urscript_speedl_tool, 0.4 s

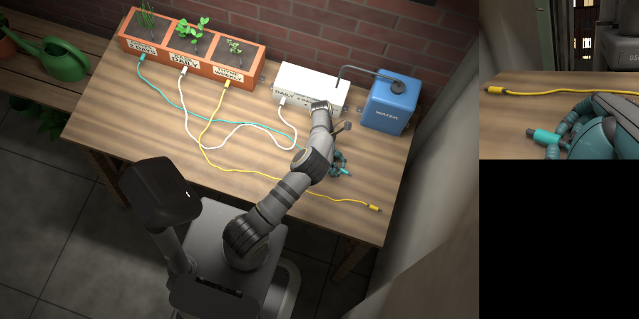R 319 1719 656, 65 68 -34, -50 5 -86, 5, tips 14 26 91, 15 49 92, 5 37 62. Base. Camera 2570, -1 93 38, 100 1 0

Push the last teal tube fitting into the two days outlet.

speedl(in_tool([0.001, 0.000, -0.001, 0.01, 0.00, -0.01]), a=5)
rq_move(255)
set_thumb([0.010, 0.064, -0.046])
set_index([0.016, -0.056, -0.051])
set_middle([0.003, -0.001, -0.007])
set_base([0.000, 0.000, 0.000])
